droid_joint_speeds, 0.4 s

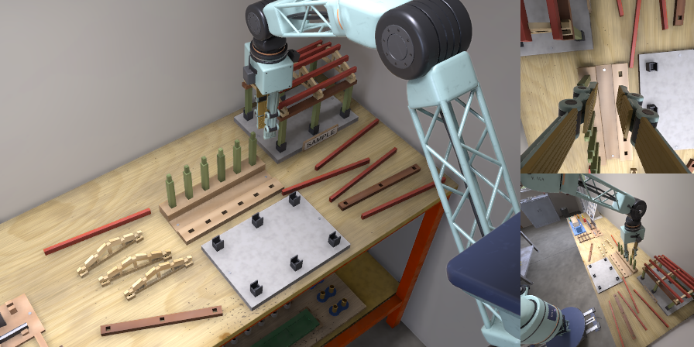R joints 2 37 85 0 59 -78, 878 -27 209, -1 0 -100, -97 23 1, 32. Torso joints 118. Base. Camera -61 730 1379, 52 -41 -75, -60 -80 3

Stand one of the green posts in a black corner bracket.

[-0.01, 0.18, -0.29, 0.00, 0.11, -0.48, 0.82, 0.000, 0.000, 0.000, 0.000]
